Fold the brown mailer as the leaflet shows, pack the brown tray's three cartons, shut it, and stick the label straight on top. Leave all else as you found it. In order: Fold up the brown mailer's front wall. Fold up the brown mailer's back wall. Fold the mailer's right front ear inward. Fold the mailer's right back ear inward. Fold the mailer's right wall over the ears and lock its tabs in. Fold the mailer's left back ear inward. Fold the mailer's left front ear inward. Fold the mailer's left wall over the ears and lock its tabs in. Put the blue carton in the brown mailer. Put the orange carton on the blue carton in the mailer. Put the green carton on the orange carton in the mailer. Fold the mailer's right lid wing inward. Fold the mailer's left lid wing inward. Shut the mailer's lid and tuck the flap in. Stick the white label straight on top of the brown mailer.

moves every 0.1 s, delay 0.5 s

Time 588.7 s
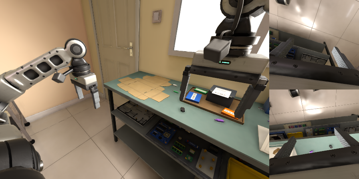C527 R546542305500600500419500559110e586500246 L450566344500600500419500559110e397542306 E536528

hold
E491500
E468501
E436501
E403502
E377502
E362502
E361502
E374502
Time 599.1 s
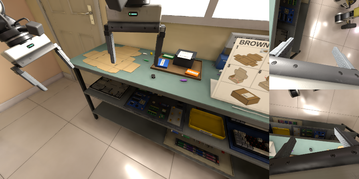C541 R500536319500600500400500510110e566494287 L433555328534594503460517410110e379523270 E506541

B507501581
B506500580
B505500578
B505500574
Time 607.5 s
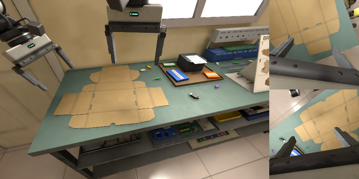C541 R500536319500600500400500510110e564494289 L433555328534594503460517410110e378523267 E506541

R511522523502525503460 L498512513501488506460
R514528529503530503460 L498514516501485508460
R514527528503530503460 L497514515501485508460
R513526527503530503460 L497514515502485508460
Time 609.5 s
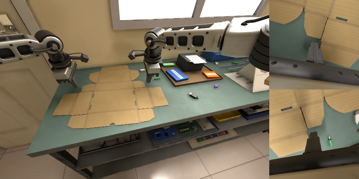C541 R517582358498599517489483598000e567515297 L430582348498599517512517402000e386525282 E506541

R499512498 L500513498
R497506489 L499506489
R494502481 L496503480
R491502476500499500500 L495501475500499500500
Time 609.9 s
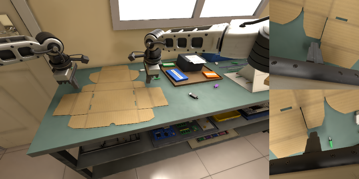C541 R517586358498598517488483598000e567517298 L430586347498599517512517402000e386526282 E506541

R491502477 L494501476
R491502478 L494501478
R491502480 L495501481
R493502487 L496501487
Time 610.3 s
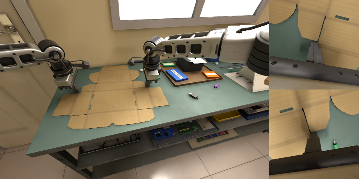C541 R515589353498598518488482598000e568517298 L429589342498598518512518402000e384526279 E506541

R495501494 L498500494
R498495500 L497495501
R500488503499499501540 L497488505499500499540
R498477497500500501540 L503478505499500497540
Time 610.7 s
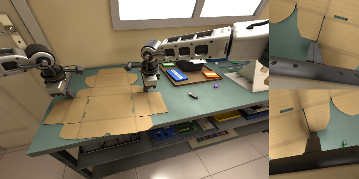C541 R513589345499598518488482598000e571514296 L426589334497598518512518402000e379528271 E506541

R492473485500500500540e500479493 L513473504499500493540
R484480471501500500540 L527481504498501488536
R478492461501500500531 L538494506497502484500e507496512
R476499458501500500500 L543501507496502481500e509498515
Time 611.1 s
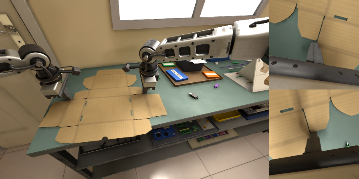C541 R512585345498598517487482598024e571513296 L425585334499599517513517402027e379527270 E506541

R476499458501500500500 L543501507496501480500
R476499457501500500500 L543502506497501481500
R476499457501500500500 L542503506497501482500
R476499458 L532514504497501486500
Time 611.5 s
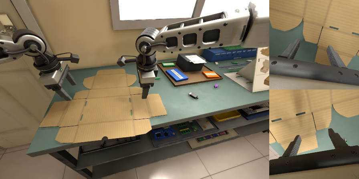C541 R505578331498598519487481597080e570505293 L438579336518598513513511401076e381525273 E506541

R475501458501500501500 L520525503499501490500
R473506461 L509523501
R473511466501500500500 L502514500
R482509480 L500507500500500500500
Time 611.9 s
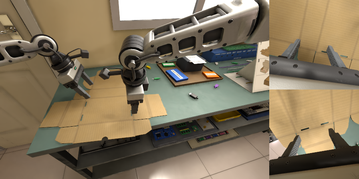C541 R494578312498598521487479597080e563499292 L456581339544589507514502401076e384528279 E506541

hold
hold
R501500501
R501498502499500500460 L499505500500500501460
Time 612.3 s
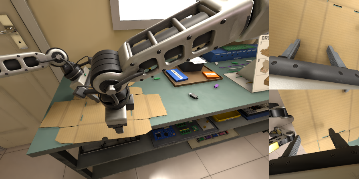C541 R483581297497597523487477596080e551497291 L460588339550586507513500401076e386532282 E506541

R505487509499500500460 L498494500500500501460
R510478518499500500460 L494484500500500502460
R517485528499500500460e523497499 L485482498502500507460
R523499537 L475490497503499512500
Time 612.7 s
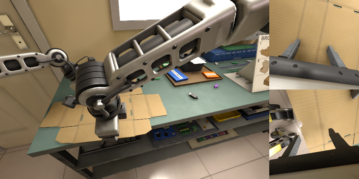C541 R483582296497597523488477597075e549497291 L460588339550586507513500401076e386532282 E506541

R525507541499500500500 L470498497503499514500e495491492
R526508542 L469501497502499515500e496491493
R526508542499500500500 L469501496502499515500
R526508541 L469501496503499514500
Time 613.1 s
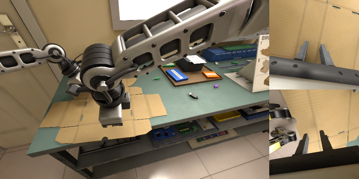C541 R488575306497598521488479597000e556496291 L455582339544590508513502401000e385530280 E506541

R525508541499501499500 L469501497503499514500
R525508541499501499500 L469502497503499514500
R525508542499500500500 L469502497502499514500
R523507538499500500500 L472501496502499513500
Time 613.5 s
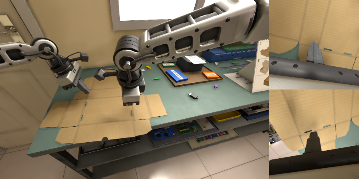C541 R500579324497598519488480597000e566502293 L442582337523597512514509401000e382526276 E506541

R515504523 L483500498502499508500
R505501508 L494500499501500503500
hold
hold
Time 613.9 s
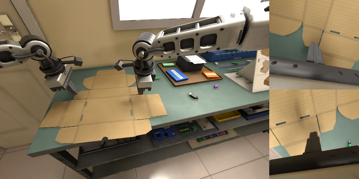C541 R510582342498598517488482598000e571509295 L428583336503599516512516402000e380526272 E506541

hold
hold
hold
R499499500
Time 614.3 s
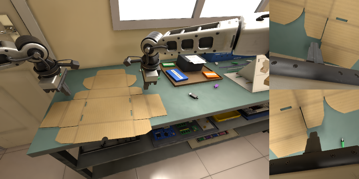C541 R513583346498599517488483598000e571512296 L425583335498598518512518402000e379526271 E506541

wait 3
R499508499 L499508499
R499515498 L499515498
R500516498 L499516498
R500512499 L501512498
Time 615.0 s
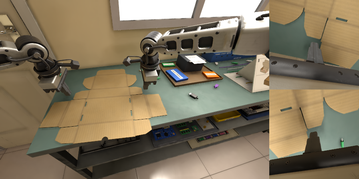C541 R513583346498598517488483598000e571511296 L426583335498598518512518402000e379526271 E506541

R500507495 L502507496
R499503492 L504502494
R499501493 L504502494499500500500
R500500497 L502501497
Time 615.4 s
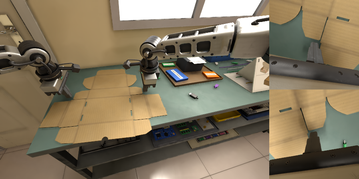C541 R512587345498598517488483598000e571514296 L425588335498598518512518402000e379528271 E506541

R502495503 L499495501
R503487505500500500540 L498488504499500499540
R498477497500500500540e500485495 L503477505499500497540
R491473484500500500540 L513473504499501494540e504490505
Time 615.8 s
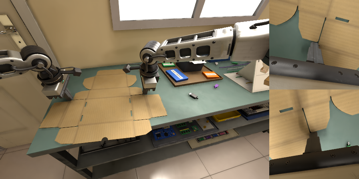C541 R512589343498598518488482598000e571514296 L426589333498598518512518402000e379528270 E506541

R483480471501500500540 L527482504498501488536e506491509
R479492462 L538494505497501483500
R476499458501500500500 L543501505496502481500
R475499458 L544501506496502481500
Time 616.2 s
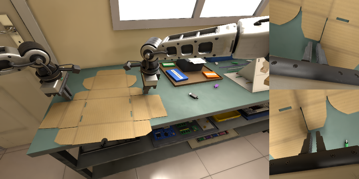C541 R512582342498598517488482598051e572510295 L427582334501599516512516402052e379527271 E506541

R475499458501500501500 L544501506496502481500
R476499458501500501500 L542503506497501481500
R476499457501500500500 L532514505498501485500
R475501458501500500500e473488495 L520525503498501491500
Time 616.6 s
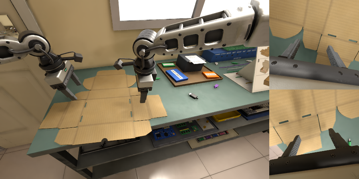C541 R504579328498598519488481597080e570503293 L441580336522597512513509401076e382526275 E506541

R472506461501500500500 L509523501e502506503
R472511467501500500500 L502514500500500499500
R482509480 L500507499
L500507499500500500500
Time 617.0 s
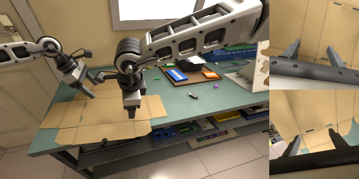C541 R493578310497598521489479597080e562499292 L458582339546588507512501401076e385529281 E506541

hold
hold
hold
hold
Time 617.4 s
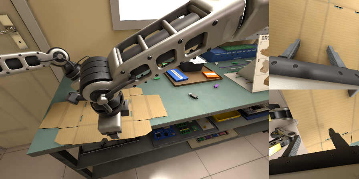C541 R483581296498597523489477597080e549496291 L461587340550586506512500401076e386531282 E506541

hold
R501500502
hold
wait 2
R499515499
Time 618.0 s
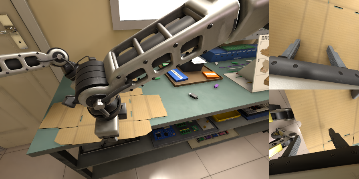C541 R483581296497597523489477597080e549496291 L461587340550586506512500401076e386531282 E506541

R498528498
R498522504
R498506511
R499493511
R499485508
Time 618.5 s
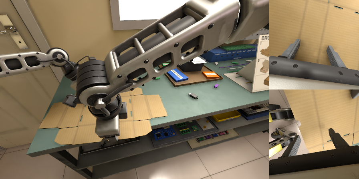C541 R483582296497597523489477597080e548497291 L461587340550586506512500401076e386531282 E506541

R499480509
R498478512501501501500
R497479516
R496482522502501501482
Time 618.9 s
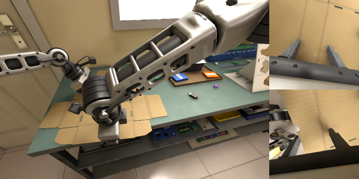C541 R483589298498598522488478597081e547500293 L461587340550586506512500401076e386531282 E506541

R495488527
R496496529501501501482
R497503526
R498507523501501500496
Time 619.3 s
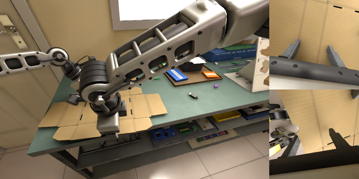C541 R483580301498598521488479597082e550498292 L460587340550586506512500401075e386531283 E506541

R498512520
R499516517
R500512511
R500507505
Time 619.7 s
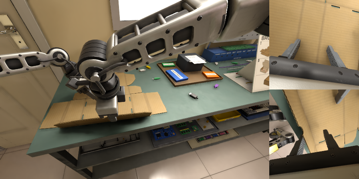C541 R481577309497598521488479597048e550500293 L461587340550586507512500401075e386531282 E506541

hold
hold
hold
hold
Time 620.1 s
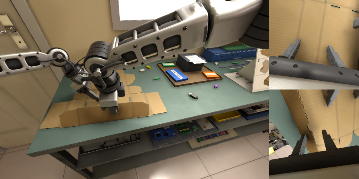C541 R480581316497598522489478597044e549504294 L461587340550586507512500401075e386531282 E506541

hold
hold
hold
R501503501
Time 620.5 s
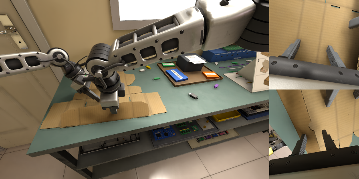C541 R480582317497598522489478597044e549504294 L461587340550586507512501401075e386531282 E506541

R502499494
R502495486501500500492 L499505498498499500500
R502495480 L496493500489494496500
R503499478500500500480e500489495 L491481503480488492474
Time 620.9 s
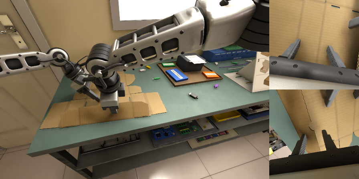C541 R480582317497598522489478597044e549504294 L461587340550586507512500401075e386531282 E506541

R503502477499500499500 L485475507476485490500
R503504477498500499480 L479477506475484489500
R501504484 L474482505475484488500
R501504492 L470486505476484489500
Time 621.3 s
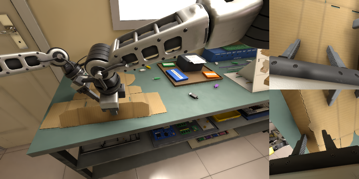C541 R481580312497597522489477597036e550501293 L460587340551586505514498401076e386531283 E506541

R500504496 L468488505476485489500
R501503497499500501500 L468489505476485489500
R502498497498500505500 L468489505476485489500
R503493498497500509500 L469489505476485489500
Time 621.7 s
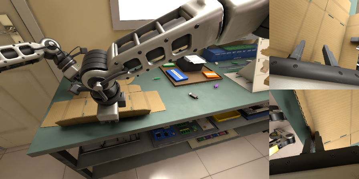C541 R482581303498598521489478597003e550498292 L453577342565575489532460414050e387531283 E506541

R504489500497500512500 L474490505475484489500
R505489500498500512500 L479492504475484489500
R505489500498501513500 L487495504476485489500
R505491501498501512500 L494497504478486489500
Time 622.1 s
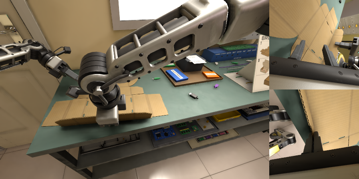C541 R483580302495597522489478597002e552498292 L437571344582554481538424448050e387534283 E506541

R504495501498501508500 L498499502486491493500
hold
hold
hold
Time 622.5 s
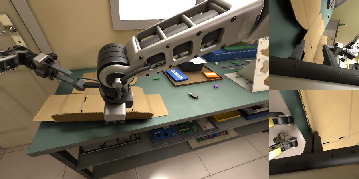C541 R484575302479596519492479597002e564498291 L428568346594533486531406489050e388538284 E506541

L515504499e498496498
L530508497
L536509496
L535509497
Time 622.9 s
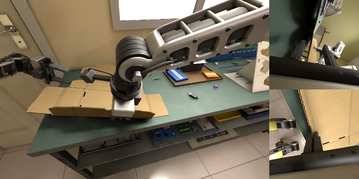C541 R485573302474595519494479598002e568499291 L427567347596525490525403503050e387539283 E506541

L534509497
L532509496
L520506498
hold
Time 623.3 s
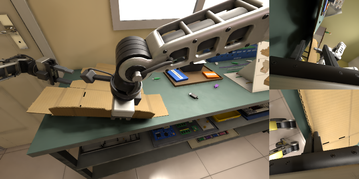C541 R485573302474595519494479598002e568499291 L436570346596525490526403503050e386538281 E506541

L500500500
L500500500500500500460
L500500500500500500460
L500500500500500500460
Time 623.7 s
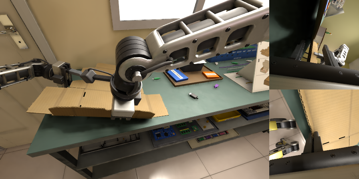C541 R485573302474595519494479598002e568499291 L450573344596525490526403503050e386540281 E506541

L500500500500500500482
L500500500
hold
hold
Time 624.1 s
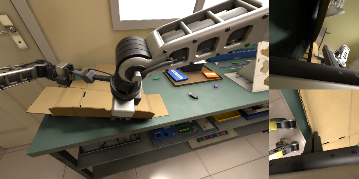C541 R485573302474595519494479598002e568499291 L450573344596525490526403503033e386540281 E506541

hold
L500500500501500501500
L501498500506502501500
L501495500513504502500
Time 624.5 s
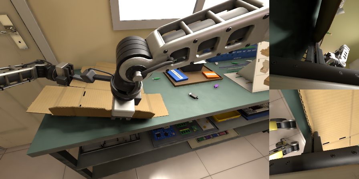C541 R485573302473595519494479598002e568499291 L450573344596525490525403503002e386540281 E506541

R500503500 L501494500517505502500
R500503500499500500500 L501495499517505501500
R499504500 L501497498517505501500
R499504500499500500500 L501498498517505501500
R499504500500501499500 L500499497517505501500
L500499497518505501500
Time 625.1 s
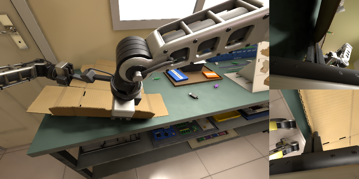C541 R485573302473595519494479598002e568499291 L451572344596528490527404489002e386539281 E506541

R499503500499500499500 L500500496518505501500
R499504500499500499500 L500501496518505500500e496496494
R499504500500501498500 L499502495518505500500
R499504500500501498500 L499502495518504500500
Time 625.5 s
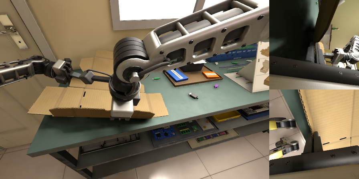C541 R485574302476595519493479598002e566498291 L451570344595530492526410465002e384539279 E506541

R498504500500501498500 L499503495518504500500
R498504500500501497500 L499503494518504499500
R498504500500501497500 L499504494518504499500
R498504500500501497500 L498505494518503500500
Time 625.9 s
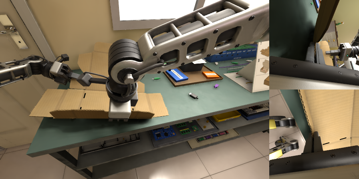C541 R484575302480596519492479597002e563498291 L451570342595531496522424438002e382538276 E506541

R498504500500501497500 L498506494518503499500
R498504500500500497500 L498506493518503499500
R499505501501501497500 L498506493518502499500
R499505501501501497500 L498506493518502499500
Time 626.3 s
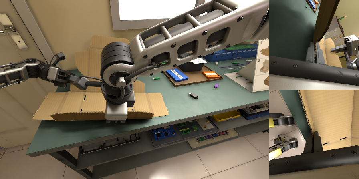C541 R484577302484597519491479597002e559498292 L451571340596529499518440422002e380539272 E506541

R499504501501501496500 L499507493518502499500
R499504501500501496500 L499507493518501499500
R499504500501501497500 L499507492518501499500
R499504500501501498500 L499507493516501500500
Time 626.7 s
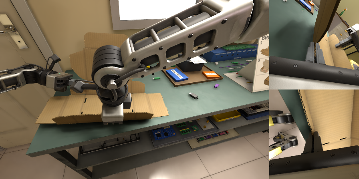C541 R483579302490598520490479597002e555498292 L450573337596526504514465407002e378540267 E506541

L499504496510501500500
hold
L499500499
hold
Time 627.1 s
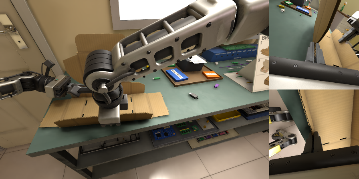C541 R482580302496598521489479597002e551499292 L449576334597522510512491401002e376541263 E506541

R500500500500500500500
hold
hold
hold
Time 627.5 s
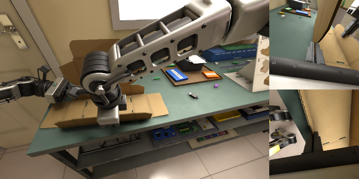C541 R482580302496598521488479597002e551499292 L449577333597522512512500401002e375541262 E506541

R500501500500501500523
hold
R499500500
hold
R500500500
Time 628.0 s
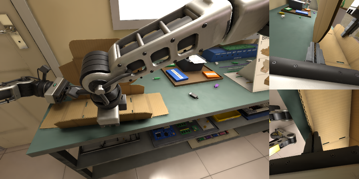C541 R482580302496598521488479597002e551498292 L449577333597522512512500401002e376541262 E506541

R509502501499500502500
R521504503499499505500
R528504503499498508500
R528503503499497509500
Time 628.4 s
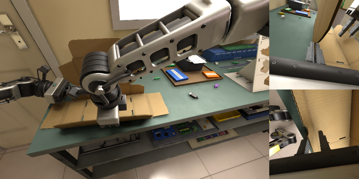C541 R482580302496598521489479597025e551498292 L449577333597521511512499401002e376541262 E506541

R525502503499497511500
R521501503498497514500
R519500503498497516500
R519500502498496517500
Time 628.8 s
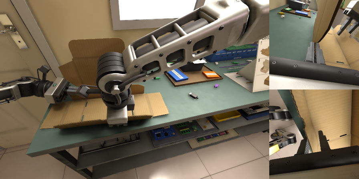C541 R490581303489597520489479597025e562499292 L449577333597521511512499401002e376541262 E506541

R519500502498496517500
R519500502498496516500
R518500502497496516500
R518500502497497517500
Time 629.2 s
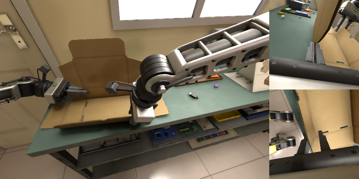C541 R500582304466593516488479597025e584505289 L449577333597521511512499401002e376541262 E506541

R518501503498497517500
R517501502498496516500
R517500502498496516500
R517500501499496517485
